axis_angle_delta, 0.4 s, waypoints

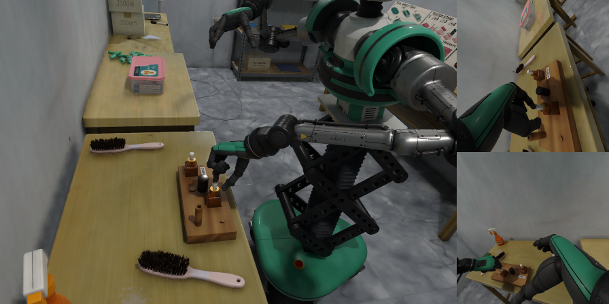R 425 -28 359, -1 79 -62, 100 6 7, 96, tips 15 -12 123, 21 106 124, 4 106 125, -13 107 122, -28 104 102. L 475 310 114, 32 18 -93, -55 84 -2, 10, tips 15 -29 124, 15 -64 125, 7 -43 74, -10 -40 66, -21 -39 60. Camera 574 903 614, -15 -81 -56, -99 11 10

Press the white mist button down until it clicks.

right position: 0.1 0.1 0.0; rotation: -0.36 0.93 0.06 0.1
left position: -0.1 0.2 -1.2; rotation: 0.42 0.91 0.05 0.8; gripper: 1.1; thumb: 0.0 0.0 0.0; index: 0.0 -0.2 0.1; middle: 0.0 0.0 0.0; ring: 0.0 0.0 -0.1; little: 0.0 0.0 0.0
